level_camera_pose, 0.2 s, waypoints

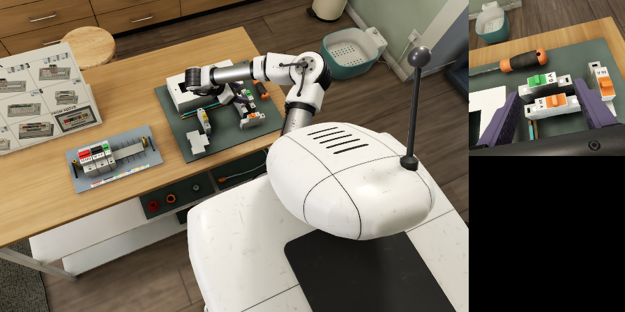R 97 999 744, 68 67 31, 42 0 -91, 62. Base. Camera 1118, 7 89 44, 100 -8 0
R524750436568567531542500409062 B500500500

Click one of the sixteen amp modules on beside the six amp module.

R524759436567568531543499410062
